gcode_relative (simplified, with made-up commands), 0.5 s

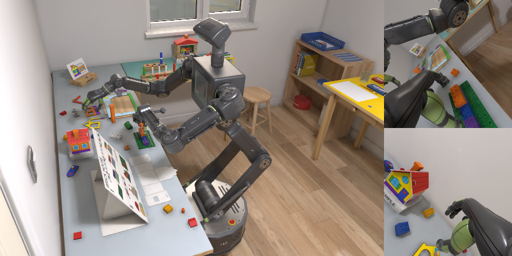R 625 -349 149, 36 -9 -93, 92 23 33, 58, tips 15 11 124, 23 83 126, 6 83 126, -10 40 66, -22 39 59. L 371 -174 91, 3 -13 -99, 3 99 -13, 88, tips 15 5 124, 24 -97 126, 7 -98 125, -10 -40 64, -21 -39 57. Base. Camera 674 1317 1109, -31 -77 -56, -93 35 3

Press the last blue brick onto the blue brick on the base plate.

T1 G91 G1 X3.8 Y25.3 Z-31.1 A6.0 B7.8 C-16.0 S58.3
T2 G91 G1 X1.2 Y76.1 Z10.8 A-11.4 B-15.2 C2.2 S86.6
T2 M100 (thumb) -0.2 -1.0 0.0
T2 M100 (ring) 0.1 0.3 1.2
T2 M100 (little) -0.2 0.2 1.2
